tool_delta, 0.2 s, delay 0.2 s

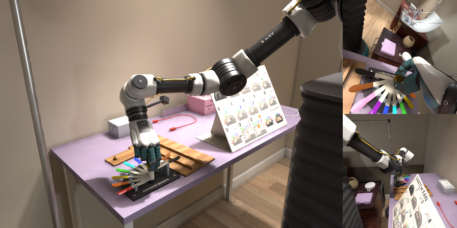R -68 436 754, 0 100 1, 41 1 -91, 19, tips 15 30 124, 24 63 125, 6 64 125, -10 43 56, -22 41 51. Base. Camera 508, 0 34 94, 100 1 0

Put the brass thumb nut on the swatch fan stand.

R501500500499501591485t503514496i498492498m500492497r500500499l500500500 B500500500
